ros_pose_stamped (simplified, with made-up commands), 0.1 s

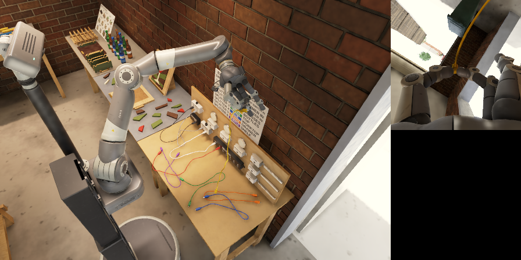R 573 -225 1616, -24 -87 -44, 87 1 -49, 5, tips 0 -17 158, 30 94 176, 0 12 160, -30 95 176. Base. Camera 19 -713 2280, 38 56 -74, 83 -56 0
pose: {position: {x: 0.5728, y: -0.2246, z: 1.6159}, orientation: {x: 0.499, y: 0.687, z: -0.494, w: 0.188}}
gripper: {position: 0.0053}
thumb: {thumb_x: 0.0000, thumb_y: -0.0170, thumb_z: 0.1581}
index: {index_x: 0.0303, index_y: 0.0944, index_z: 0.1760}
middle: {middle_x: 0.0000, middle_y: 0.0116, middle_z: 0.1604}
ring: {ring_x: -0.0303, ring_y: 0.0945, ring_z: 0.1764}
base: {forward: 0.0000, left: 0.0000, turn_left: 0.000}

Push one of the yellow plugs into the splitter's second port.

pose: {position: {x: 0.5574, y: -0.1677, z: 1.6076}, orientation: {x: 0.496, y: 0.694, z: -0.482, w: 0.199}}
gripper: {position: 0.0000}
thumb: {thumb_x: 0.0000, thumb_y: -0.0091, thumb_z: 0.1533}
index: {index_x: 0.0303, index_y: 0.0947, index_z: 0.1759}
middle: {middle_x: 0.0000, middle_y: -0.0014, middle_z: 0.1524}
ring: {ring_x: -0.0303, ring_y: 0.0948, ring_z: 0.1762}
base: {forward: 0.0002, left: 0.0000, turn_left: 0.000}
